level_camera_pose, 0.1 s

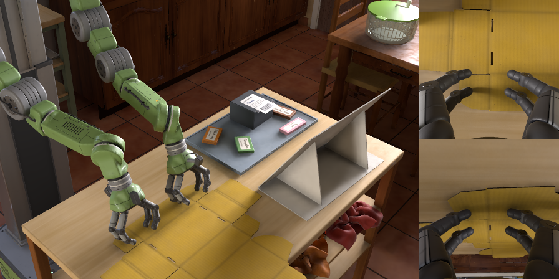R -163 1050 1007, 31 91 -27, 66 0 75, 59, tips 18 -38 138, 18 38 138, -18 38 139, -18 -38 139. L -24 1050 1164, 31 91 -27, -67 0 -75, 60, tips 18 38 138, 18 -38 138, -18 -38 138, -18 37 138. Base. Camera 1068, 1 59 81, 100 -3 0
R459762502531591473566500575059t500500500i500500500m500500500r500500500 L494762541531591473433500425060t500500500i500500500m500500500r500500500 B500500500

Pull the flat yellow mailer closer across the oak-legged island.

R459764502530591473566500575060t500500501i500500501 L494764541530591473433500425060m500500501r500501501
